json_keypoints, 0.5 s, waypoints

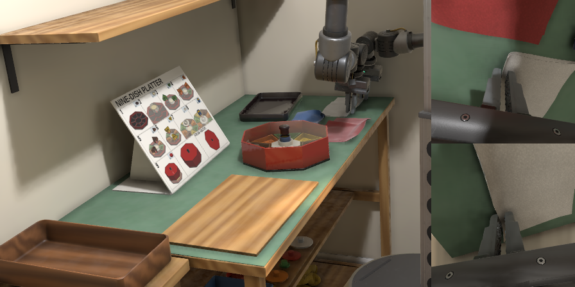R 376 -236 19, 17 -7 -98, 92 36 14, 8. L 312 -67 19, 17 -6 -98, 92 36 13, 8. Base. Camera -1083 1785 695, 72 -62 -31, -68 -73 -10
{"right": {"points": [355.2, -228.4, 136.5, 363.0, -241.3, 16.7, 388.8, -231.2, 20.5]}, "left": {"points": [291.8, -60.2, 137.0, 324.8, -62.3, 20.8, 298.9, -72.3, 17.0]}, "base": [0.0, 0.0, 0.000]}

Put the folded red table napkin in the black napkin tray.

{"right": {"points": [355.6, -227.7, 141.0, 354.3, -244.3, 19.8, 398.2, -227.3, 26.3]}, "left": {"points": [293.5, -59.8, 142.1, 335.2, -58.3, 27.1, 291.4, -75.4, 20.8]}, "base": [0.2, 0.0, 0.000]}
